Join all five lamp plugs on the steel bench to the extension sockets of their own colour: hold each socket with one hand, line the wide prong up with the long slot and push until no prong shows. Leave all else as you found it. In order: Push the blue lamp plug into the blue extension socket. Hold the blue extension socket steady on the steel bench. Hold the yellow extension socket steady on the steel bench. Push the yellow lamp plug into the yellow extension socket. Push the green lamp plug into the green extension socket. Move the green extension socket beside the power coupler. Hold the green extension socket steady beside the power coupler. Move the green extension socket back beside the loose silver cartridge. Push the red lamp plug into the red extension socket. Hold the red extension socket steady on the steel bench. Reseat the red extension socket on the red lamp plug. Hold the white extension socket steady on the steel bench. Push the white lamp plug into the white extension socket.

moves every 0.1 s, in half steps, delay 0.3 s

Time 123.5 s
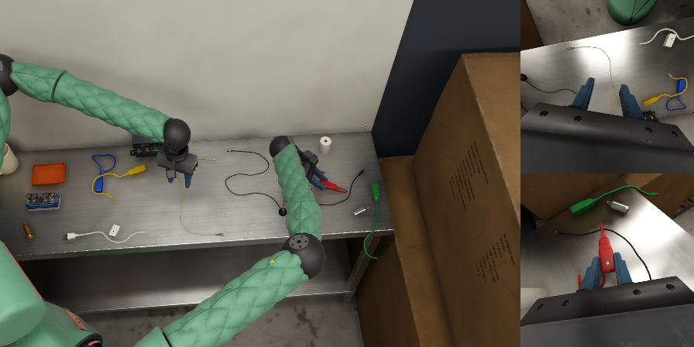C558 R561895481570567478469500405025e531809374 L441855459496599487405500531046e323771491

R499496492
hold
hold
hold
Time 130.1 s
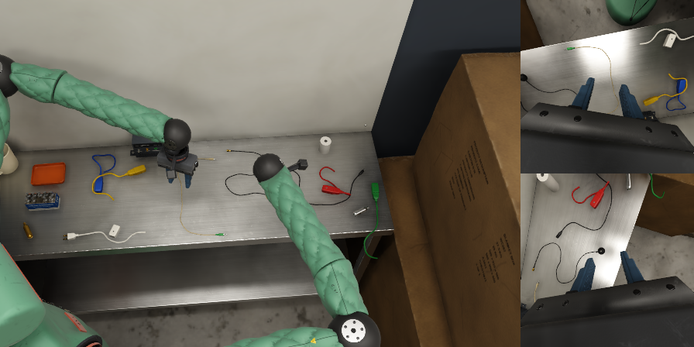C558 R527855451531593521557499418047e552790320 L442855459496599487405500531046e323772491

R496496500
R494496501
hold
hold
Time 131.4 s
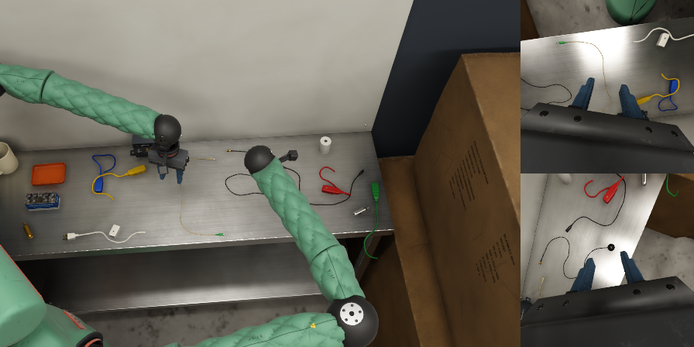C558 R517855461529593523562500422047e551790334 L432855463496599487403500525046e311772488

B500500563
B500500555
B500500545
B500500529
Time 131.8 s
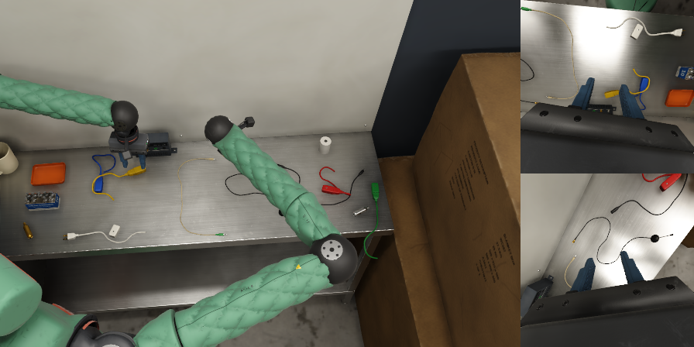C558 R485855490525593528576499435047e543790371 L401855475499599486400500505046e278771475

hold
hold
hold
hold
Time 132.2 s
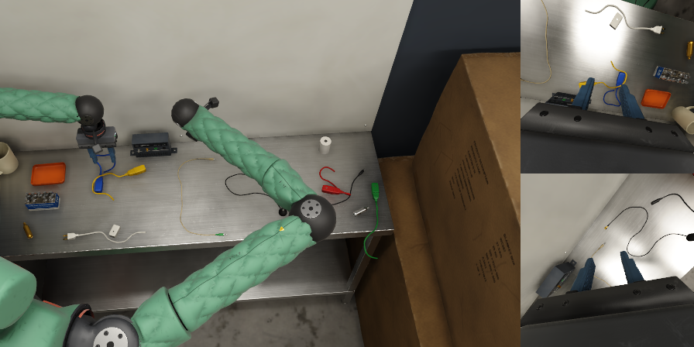C558 R459854505521593531584499446047e534790395 L378855479501599486400500492046e257771462

hold
hold
hold
hold
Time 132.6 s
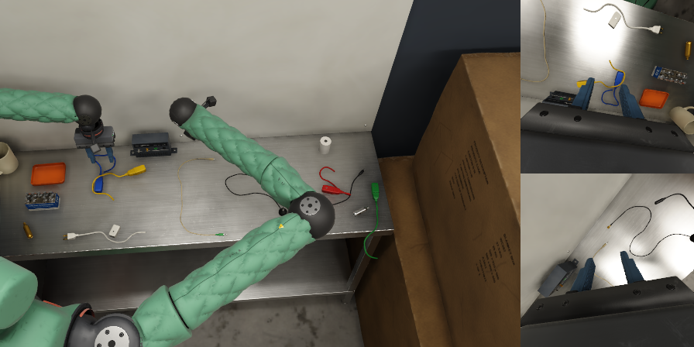C558 R460855505521593531584499446047e534790395 L379855479501599486400500492046e257771462

hold
L482510488502516499500
L462524480504534498500
L446534472504550498500e468532497
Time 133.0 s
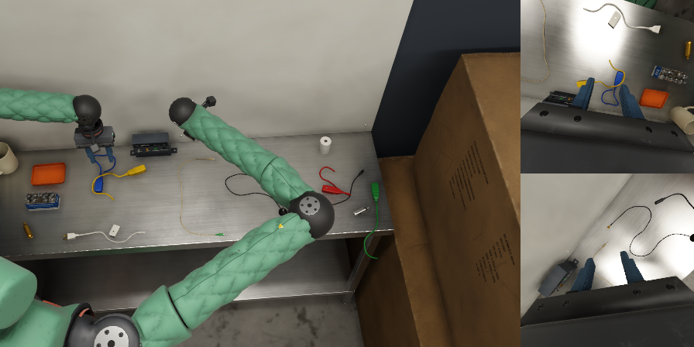C558 R460854505521593531584499446047e534790395 L379855479501599486400500492046e257771462

L436540469504564498500e462532493
L437544467504568498500e464534492
L437548467503568501500e466536493
L439548466501568502500e464536492
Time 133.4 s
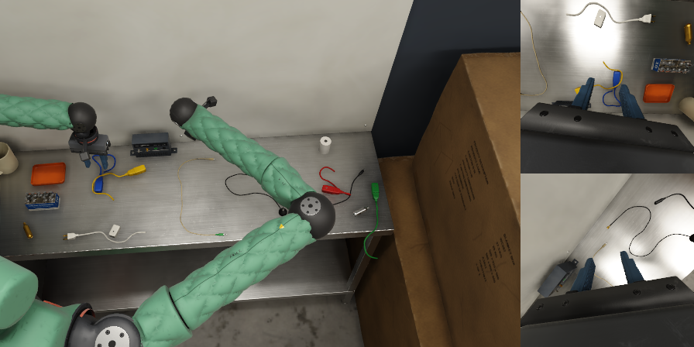C558 R460854505521593531584499446047e534790395 L370861475498599489402501522046e248776460

L440548468501568502500e463536490
L438550469501568502500e466534489
L440552468499566503500e466532489
L445550470497560503500e474532492
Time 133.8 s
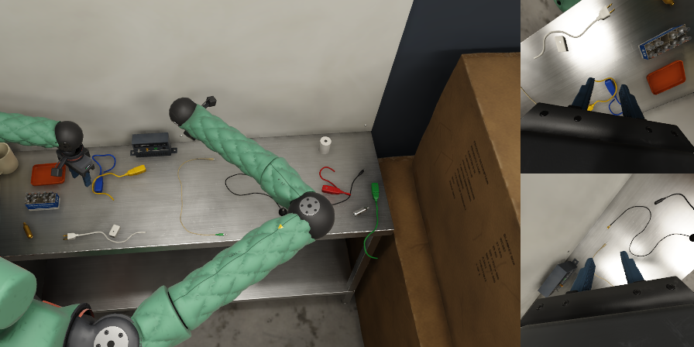C558 R460854505521593531584499446047e534790395 L357872468493599492427500568046e239783457

L454548475497552503500e482530495
L462544480499540503500e485526496
L470542483499530503500e488524499
L484530489499518503500
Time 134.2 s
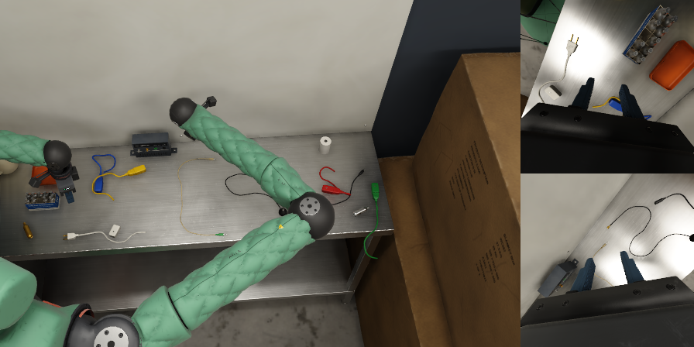C558 R460854505521593531584499446047e534790395 L346882462489599496462500592046e233787455

L493520494500510500500
L497508497
L498500496500500500500
hold
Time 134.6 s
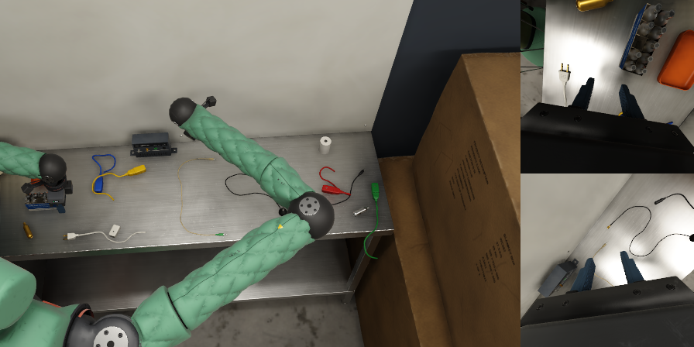C558 R460854505521593531584499446047e534790395 L340892459486599498485500599046e230791454

hold
hold
hold
L497498499
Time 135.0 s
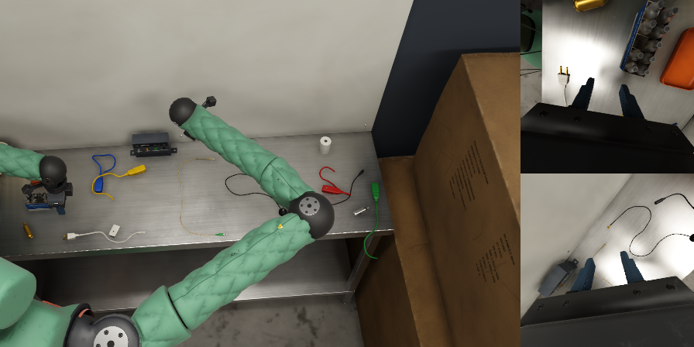C558 R460854505521593531584499446047e534790395 L339893459486599498487500599046e230792454

hold
L497498499
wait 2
R490500491499506503500 L500468496500492500500
R478504481499516507500 L503438492503482501500
R461510467498532514500 L505432487507462501500e500468496
R447518454494550520500 L505442482509444500500e503472497
R438522449492560521500 L507454482509432500500e509482500
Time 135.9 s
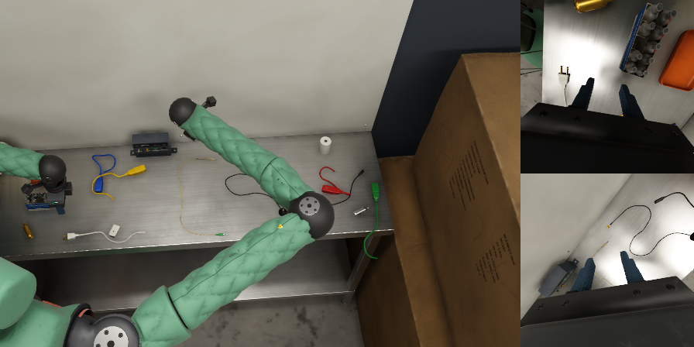C558 R459855505520593530583500445047e534790395 L339890459486599497484500599046e229791453

R437522452492564521500 L507468482508430503500e509484505
R436524450489566520500 L507476482510426502500e511490506
R438524449488566518500 L509480481510426502500e510494507
R440520450489566514500 L509486481510428502500e515494509
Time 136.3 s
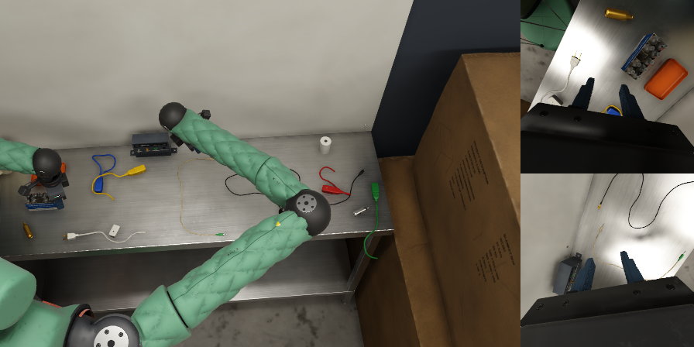C558 R449859496517596521559507420047e532793399 L341878455487599498448494585046e228785451

R437522447488568512500 L508488479510426502500e512494508
R439522451487566510500 L506492480509428500500e511498506
R439522451484568509500 L507496482512428501500e515498509
R439524451483568505500 L507498482510428502500e517498510
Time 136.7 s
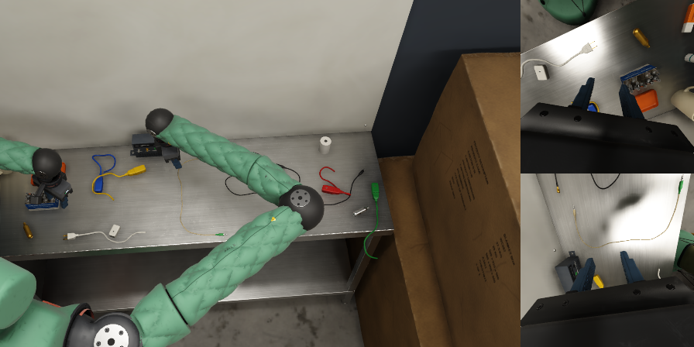C558 R435864485510599506511504401047e528796404 L343874452486599498411488544046e230782452

R441526452482566504500 L509500481510428502500e516500511
R440524450480566500500 L509502481510428502500e514504511
R440524450481566497500 L509504481510428502500e514502511
R440524450481566496500 L508508479510426502500e516506512
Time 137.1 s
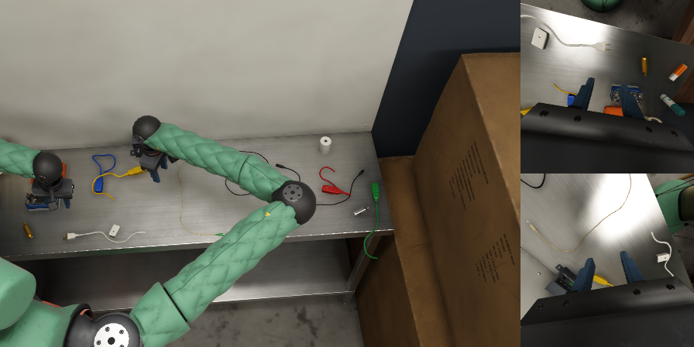C558 R420871473502599489455491411047e523801411 L345873447486599497403486482046e233779453

R443524451478564495500 L506512480510428502500e514506511
R441526452476564491500 L507514482512428501500e518506512
R439530451475564487500 L510518483512428501500e517512514
R441532452474562485500 L509522481510426502500e518518516
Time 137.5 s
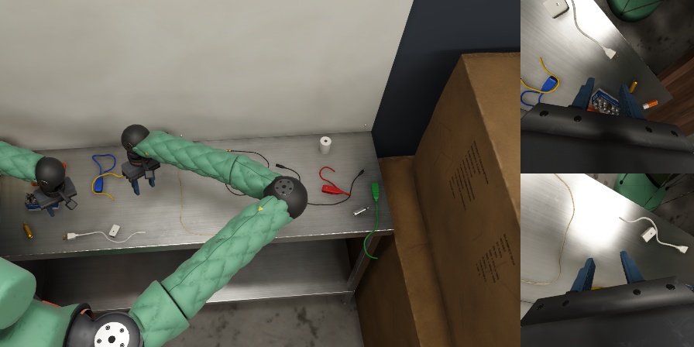C558 R407877463496597474418482446047e518804417 L347875443486599497427488432046e236779455

R444532453476560485500 L507528482509428500500e519520513
R450530457477554484500e469520529 L508532483509438500500
R454530461478546486500 L508536483507446501500
R465528472482536488500 L505540487507456501500
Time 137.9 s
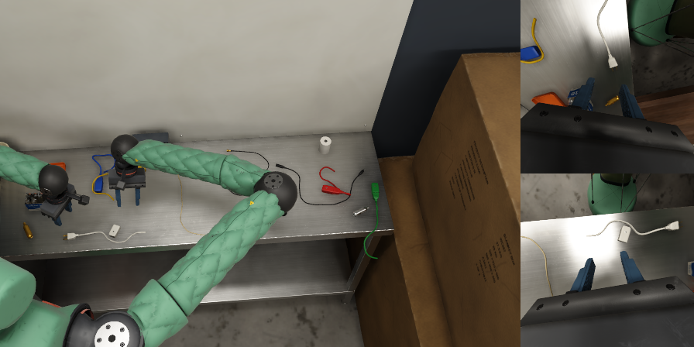C558 R394884452489591460401486494047e511809423 L348880440486599497475494403046e240781458

R477526477487524490500 L502542490504468500500
R485518487493514494500 L503536492503480501500
R494510492497506499500 L502526495
R498504496 L501512497500498500500
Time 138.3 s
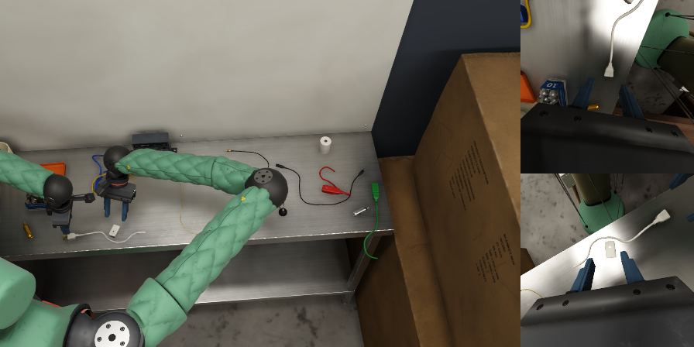C558 R385891445484586451404498527047e506812427 L350889437486599498513499401046e244787461

R501500497 L501502497
hold
hold
hold
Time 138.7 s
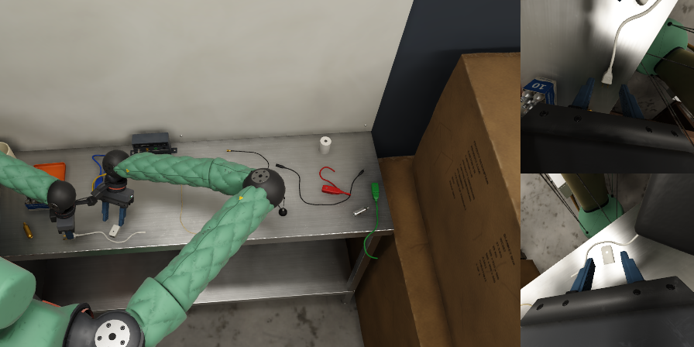C558 R384894444484585450405500531047e506813427 L350894437486599497519500402046e245790462

hold
hold
R501500497 L503498497
hold
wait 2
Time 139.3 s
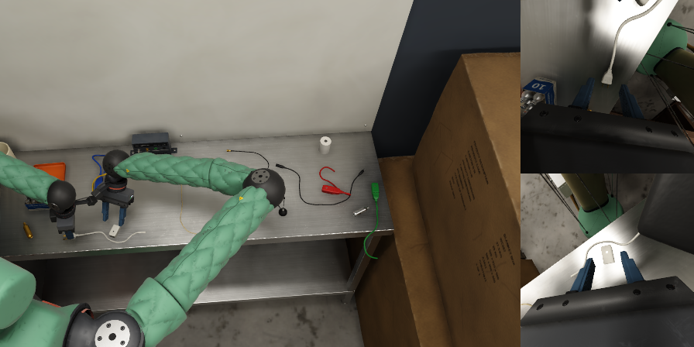C558 R384894444483585450405500531047e506813427 L350894437486599497519500402046e245790462

R499516492500502500489 L499518498502502499492
R497536484 L498540496e506526508
R497540484 L498544496500502500500e509526509
R498534486 L499536498
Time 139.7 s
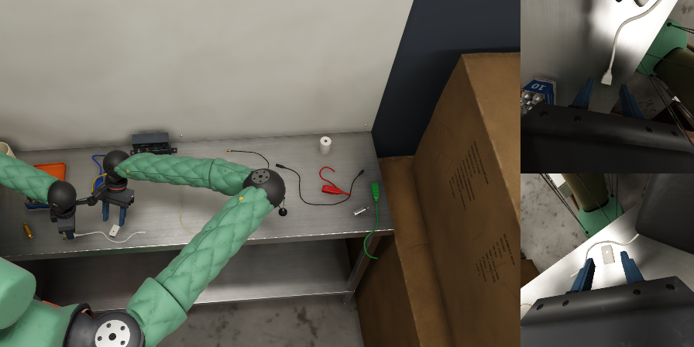C558 R384894444483585450405500531047e506814427 L350895437486599497519500402046e245791462

R498522490 L501524497
R499512492 L500514496
hold
L498500496
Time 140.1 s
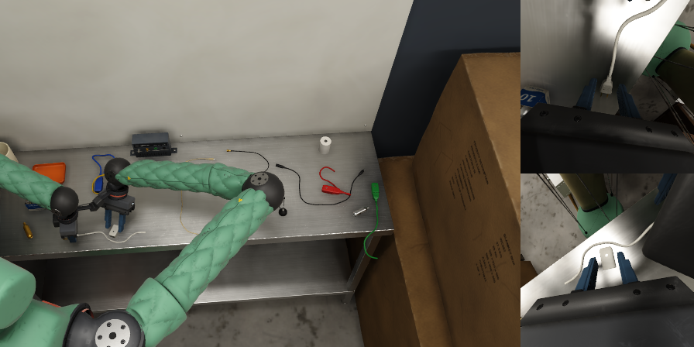C558 R383902441483585449405500532036e506818427 L350903437486599497518500402038e247795463

R499498498500500500464 L499498498500500500462
hold
hold
hold
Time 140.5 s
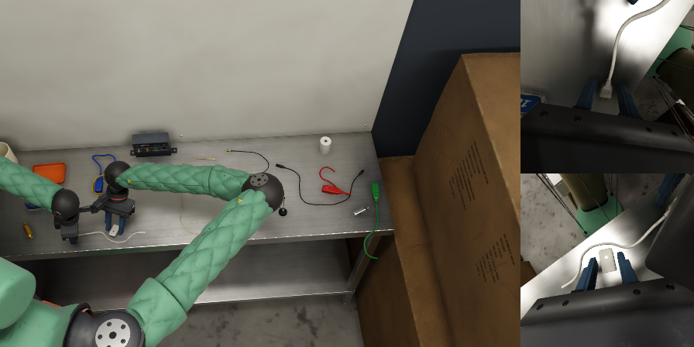C558 R383904440483585450405500532036e505819427 L350905437486599498518500402038e247797464

hold
hold
R501466497 L502464499
R501430497501498502500 L504428500501500497500
R500406496500496509500e515464489 L511400504499496492500e466450478
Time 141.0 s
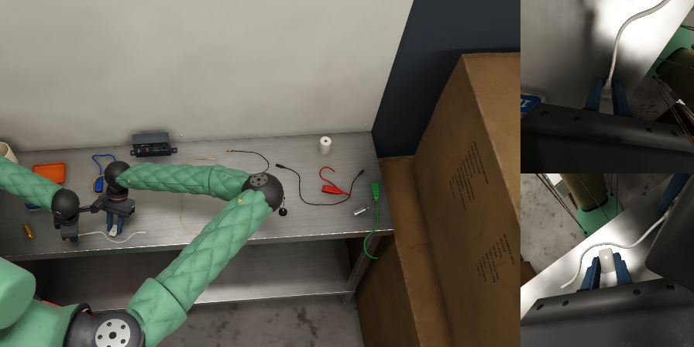C558 R383904441483585450405500532024e505819428 L350905437486599497518500402020e247797464

R499392494499494518500e526468480 L517384510493492485500e458448469
R501390493501490528500 L528382518489488476500e444462462
R500396491502488539500 L536382528487484466500e432482456
R500404491506486552500 L544386535481478458500e428506456
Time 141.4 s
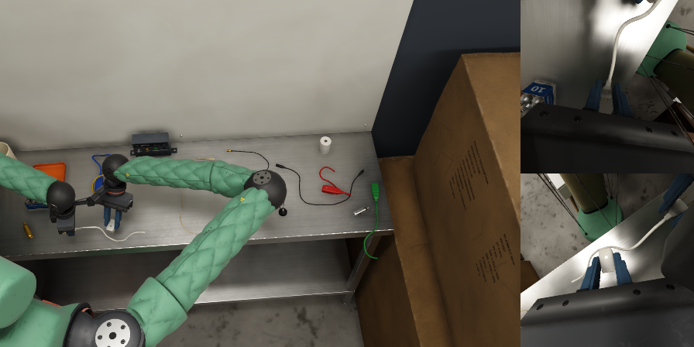C558 R383889440480584449405496530024e510811424 L351889438491600496520498402020e240786459

R500412491510484561500 L552394538476474451500e435528461
R500424491513484564500 L557406540473474449500e448542471
R501436493518486564500 L556416543470474448500e455556478
R502446495523488566500 L558426542467474447500e467564486
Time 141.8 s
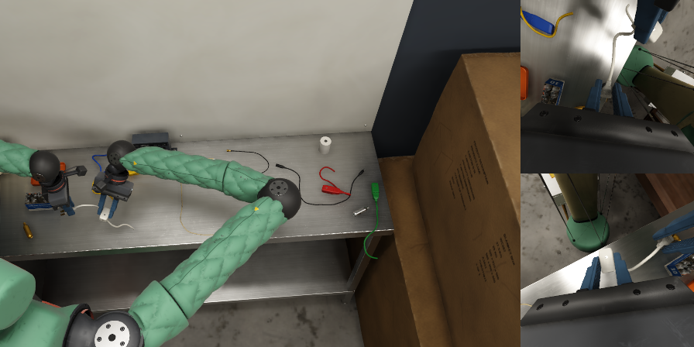C558 R383866439459576450409463520024e522814413 L359864444519597485530480407020e224785449

R501452493526492567500 L557434540463476446500e477570493
R502460495528496564500 L556444538461478447500
R504462498531498565500 L558448538461478447500
R503468503531500560500 L554456533463482451500
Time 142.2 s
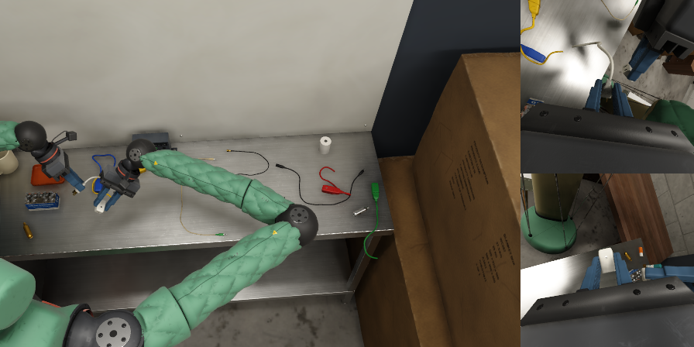C558 R383854438434559453431427504024e529824402 L370848453553581474534452419020e218792445

R505472506533504555500 L550464528462486454500
R505476511529508546500 L542474521465488461500e523600512
R507478515524508540500 L538482512470492467500
R508478523519506527500 L530490498480494476500
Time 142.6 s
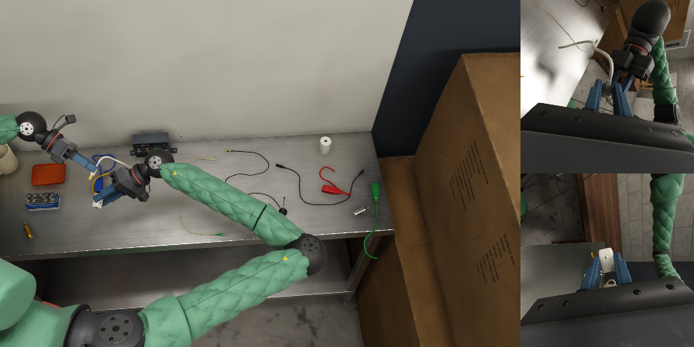C558 R384845438412530463476405480024e536844386 L384835461584542465517419445020e217815446

R509480531512504517500 L520500487486496484500e519570503
R508484527 L509504481e513554499
R503490516 L501504482e505536498
R501494506 L499500487
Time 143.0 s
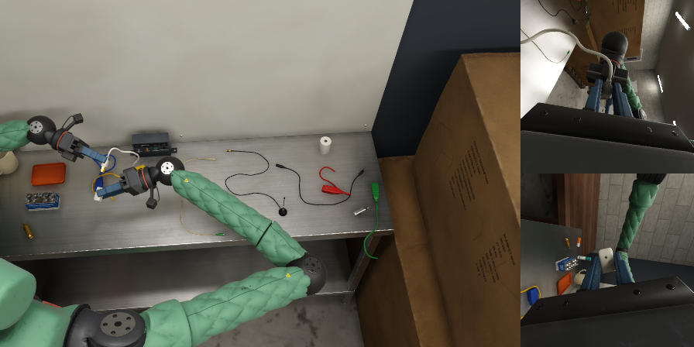C558 R386840442405513471498406465024e535853381 L391832463592516464501408461020e220830446

L499500494
hold
R499498498
hold
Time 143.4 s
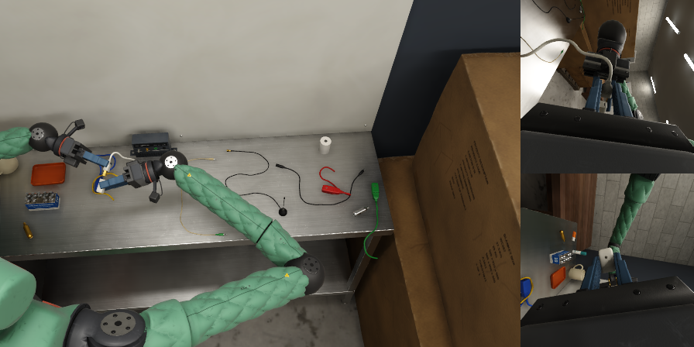C558 R387839446405511472500407464024e535853382 L391833461592514464500407463020e220833446

hold
L497498497
R497498497
hold
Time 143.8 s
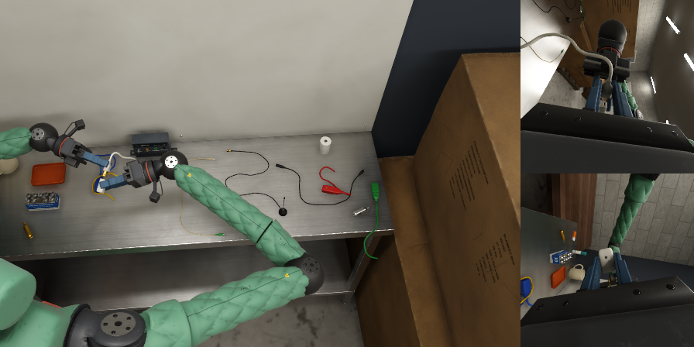C558 R387839446405511472500407464024e535853382 L392833461592514464500407463020e220834446

hold
hold
hold
hold
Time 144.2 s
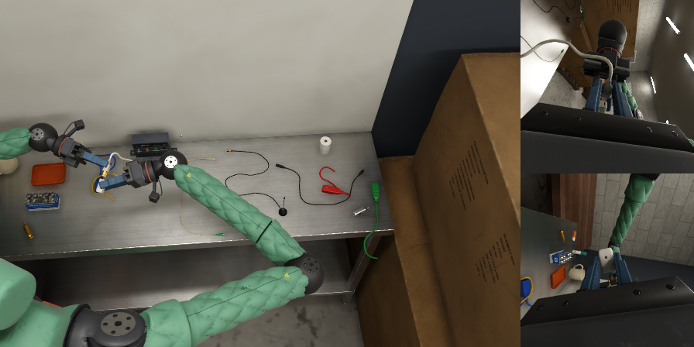C558 R386839446405511472500407464024e535853382 L391833461592514464500407463020e220834445

hold
hold
hold
hold
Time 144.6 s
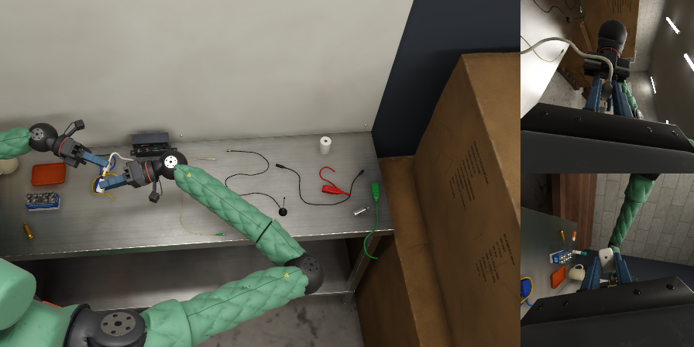C558 R386839446405511472500407464024e535853382 L391833461592514464500407463020e220834445

hold
hold
hold
hold
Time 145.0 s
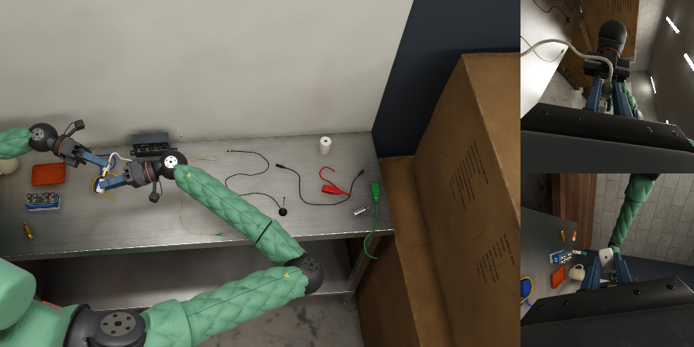C558 R386839446405511472500407464024e535853382 L391833461592514464500407463020e220834445

hold
hold
hold
L500500496501498497500
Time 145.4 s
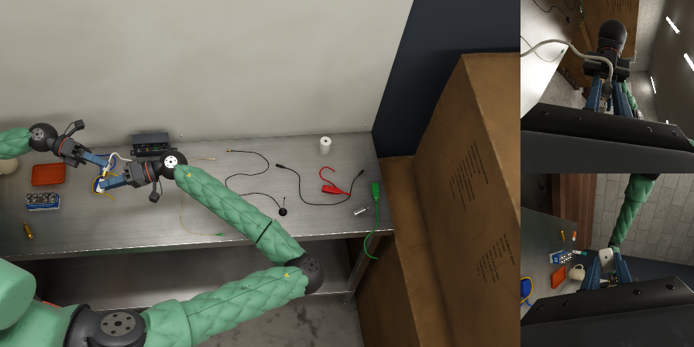C558 R386839446405511472500407464024e535853382 L391833461592514464500407463020e220834445

L499502492503496497500e502528495
L498502490e504536494
L496500491e503526497
L498502490502500499500e505526498
L497502488e505528496
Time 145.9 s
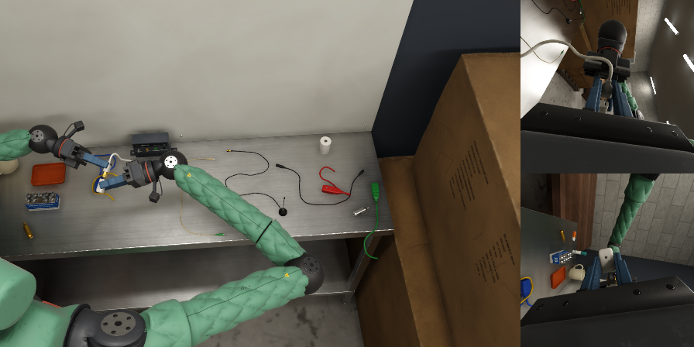C558 R386839446405511472500407464024e535853382 L391834460593513466499407462020e219837444

L495502485e505524496
L496502480e502524495
L496502482
R502494505
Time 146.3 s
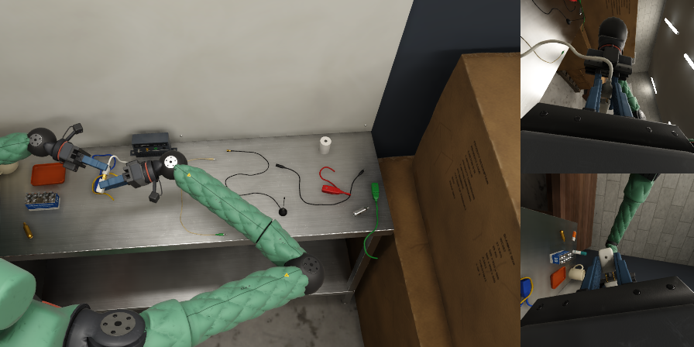C558 R386839446405511471500407464024e535853382 L391834459593513466499408462020e219840443

hold
hold
hold
hold
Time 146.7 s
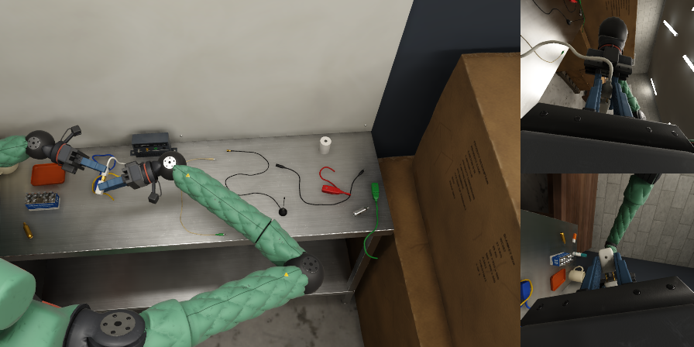C558 R386839445405512470500407464024e535853383 L390835457594513468499408462020e218842442

hold
L502496499
L506492508
L505494506
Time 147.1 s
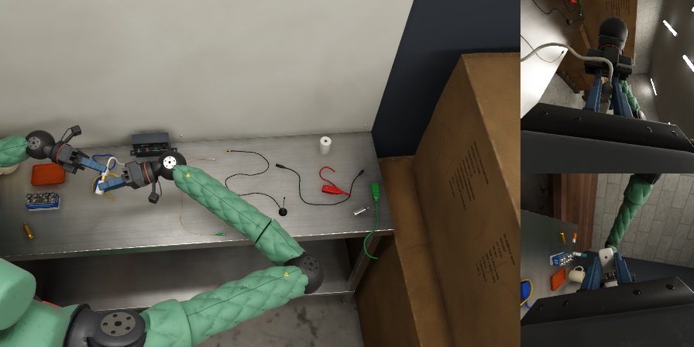C558 R386840445405512470500407464024e535853383 L390835457594513467499408462020e218842442

L502496504
hold
hold
L498496496
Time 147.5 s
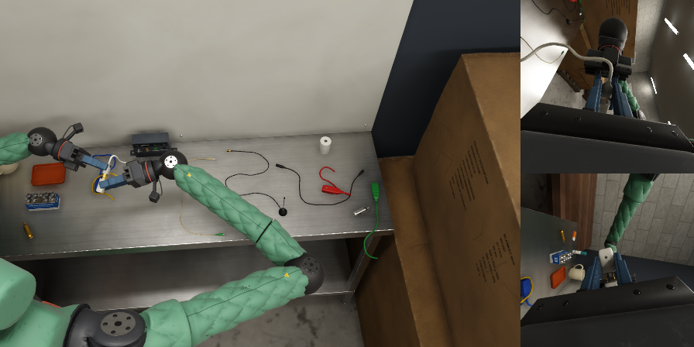C558 R387839446405511472500407464024e535853382 L391834459593513466499408462020e220842443

hold
hold
hold
hold
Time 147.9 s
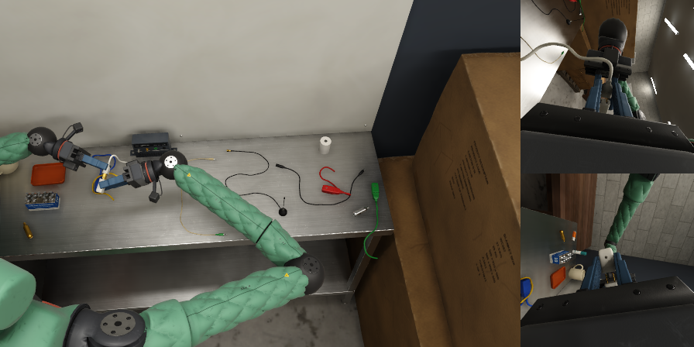C558 R386839446405511472500407464024e535853382 L391834459593513466499408462020e220842443

hold
hold
L500496496
hold
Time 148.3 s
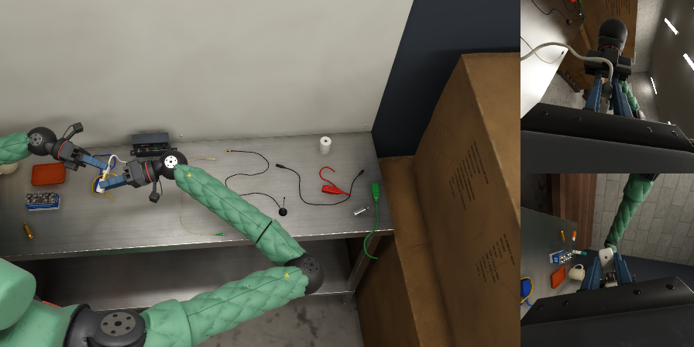C558 R386839446405511472500407464024e535853382 L391834459593513466499408462020e220842443

L499496494
L497498493
L496500491
L496502486
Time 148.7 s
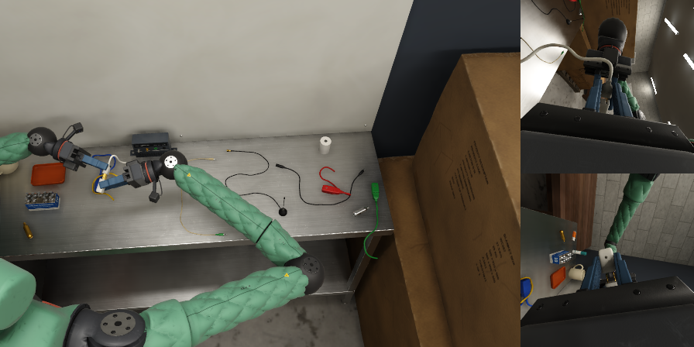C558 R386839446405511472500407464024e535853382 L391834459593513466499408462020e220842443

L495502485498500501500
L496502486
hold
hold
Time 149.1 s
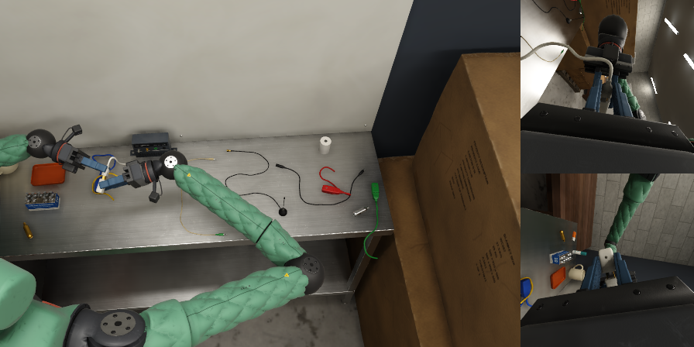C558 R386839446405511471500407464024e535853382 L390835457593513467499408462020e218842442

hold
L497502484
L495506474
L492508468
R502494505501504502500 L492508468e498506496
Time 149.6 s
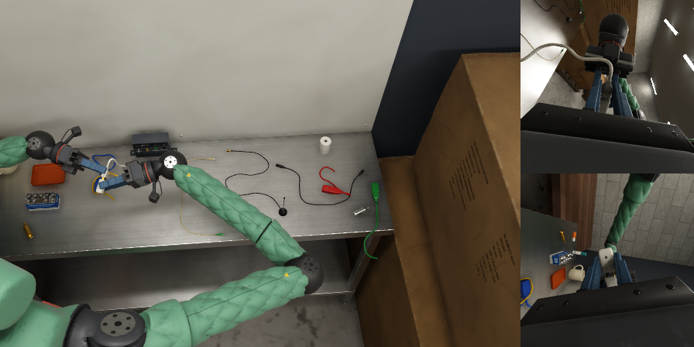C558 R386839446405511471500407464024e535853382 L390835456593513467499407462020e218843441

R504494509 L495506474e500502500
R505494511
hold
hold
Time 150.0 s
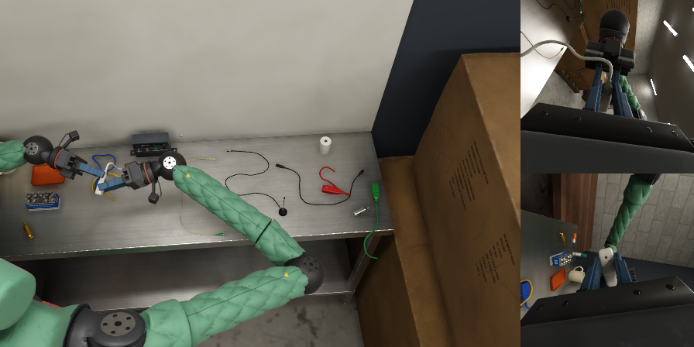C558 R386840444405511470500407464024e535854383 L389836453594513468500407462020e216842440

hold
L502498495
L508492508
L507492510
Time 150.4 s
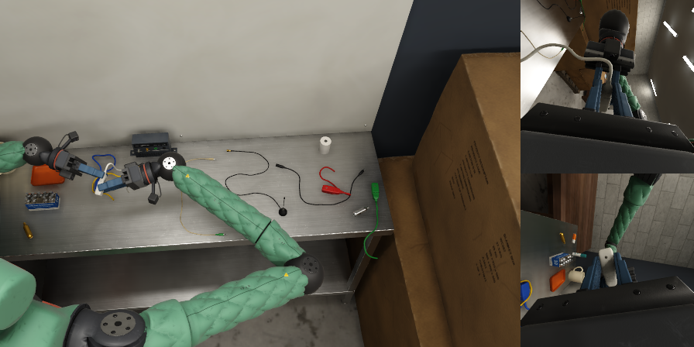C558 R386840444405511470501407464024e534854383 L389836453594513468500407462020e216842440

L504492509
L501494506
hold
hold
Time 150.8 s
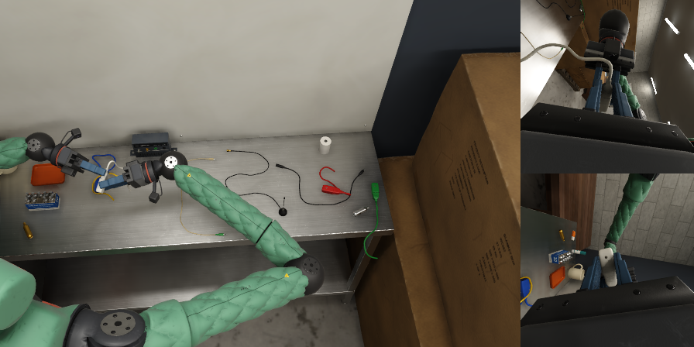C558 R387839446404510472501407464024e535854382 L390835455593514466500407462020e218842442

L497496497501498497526
L498498495
L498498495
L493498499
